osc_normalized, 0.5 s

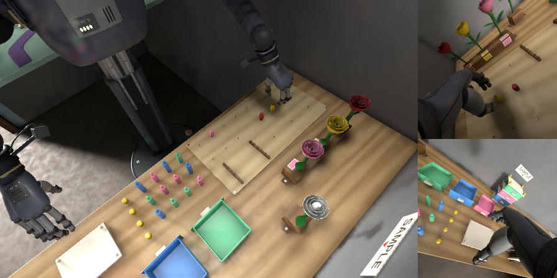R 430 -310 214, 0 0 -100, 100 0 0, 96, tips 15 -12 123, 21 106 124, 4 106 125, -13 107 122, -28 104 102. L 391 431 78, 0 0 -100, -99 -15 0, 37, tips 15 -21 124, 24 -73 125, 7 -73 126, -10 -40 66, -21 -39 59. Base. Camera 772 -32 742, -48 21 -85, 54 84 -10

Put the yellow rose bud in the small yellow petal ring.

[0.000, 0.000, 0.000, 0.000, 0.000, 0.000, -1.00, 0.000, 0.000, 0.000, 0.000, 0.000, 0.000, 0.000, 0.000, 0.000, 0.000, 0.000, 0.000, 0.000, 0.000, 0.000, -0.005, -0.004, -0.082, 0.000, 0.000, 0.000, 0.39, -0.001, -0.025, 0.000, 0.000, 0.025, 0.000, 0.000, 0.025, -0.006, 0.000, 0.000, 0.000, 0.000, 0.000, 0.000, 0.000, 0.000, 0.000]
